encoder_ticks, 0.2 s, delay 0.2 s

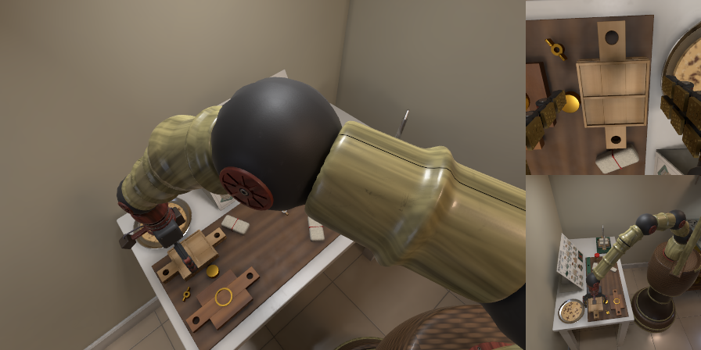R joints -61 43 27 66 0 44 112, 375 614 79, 0 0 -100, 78 63 0, 118. Torso joints 255. Camera 47 335 801, 62 6 -78, -1 -100 -8
1358,2538,2351,2798,2049,2545,3319,118,255

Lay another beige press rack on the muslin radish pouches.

1359,2564,2357,2785,2050,2526,3318,118,255
